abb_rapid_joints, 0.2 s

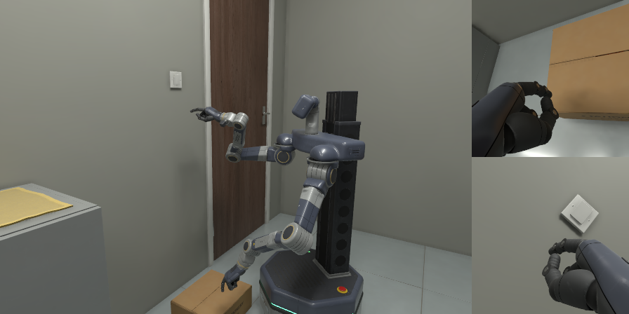R joints 31 91 -44 105 -8 -104 35, 544 -284 1026, 66 -57 -49, 46 -21 86, 0, tips 33 78 94, 29 110 121, 5 40 64, -10 38 59, -22 37 54. L joints 38 46 -121 75 17 -44 71, 423 94 263, -17 4 -98, -96 21 18, 0, tips 33 -78 95, 29 -110 121, 5 -40 64, -10 -38 59, -22 -37 54. Torso joints 217. Camera 672 1304 1146, -20 -96 -20, -98 20 0
T_ROB_R: MoveAbsJ [31.1,91.5,-44.0,105.2,-7.8,-104.1,34.8], vmax, fine, tool0;
T_ROB_R: g_MoveTo 0.0;
T_ROB_R: Set_thumb [32.7,78.0,94.5];
T_ROB_R: Set_index [29.1,109.8,121.2];
T_ROB_R: Set_middle [5.3,40.3,63.9];
T_ROB_R: Set_ring [-10.1,37.6,59.0];
T_ROB_R: Set_little [-22.1,37.3,54.3];
T_ROB_L: MoveAbsJ [38.0,46.4,-121.3,75.1,16.6,-43.7,70.9], vmax, fine, tool0;
T_ROB_L: g_MoveTo 0.0;
T_ROB_L: Set_thumb [33.0,-77.8,94.8];
T_ROB_L: Set_index [29.0,-109.6,121.1];
T_ROB_L: Set_middle [5.3,-39.8,64.4];
T_ROB_L: Set_ring [-10.0,-37.7,59.1];
T_ROB_L: Set_little [-22.1,-37.3,54.3];
Set_torso [217.5];

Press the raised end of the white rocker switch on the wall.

T_ROB_R: MoveAbsJ [30.1,96.4,-43.5,98.0,-10.4,-98.9,35.6], vmax, fine, tool0;
T_ROB_R: Set_thumb [32.7,77.9,94.2];
T_ROB_R: Set_index [29.3,110.5,121.6];
T_ROB_R: Set_middle [5.3,40.4,64.0];
T_ROB_R: Set_ring [-10.2,37.7,58.7];
T_ROB_R: Set_little [-21.6,37.6,54.7];
T_ROB_L: MoveAbsJ [38.0,46.2,-121.3,74.7,16.4,-43.5,70.9], vmax, fine, tool0;
T_ROB_L: Set_thumb [33.1,-77.7,94.9];
T_ROB_L: Set_index [29.0,-110.4,121.5];
T_ROB_L: Set_middle [5.3,-39.8,64.3];
T_ROB_L: Set_ring [-10.2,-37.0,59.3];
T_ROB_L: Set_little [-21.6,-37.6,54.7];
Set_torso [219.0];
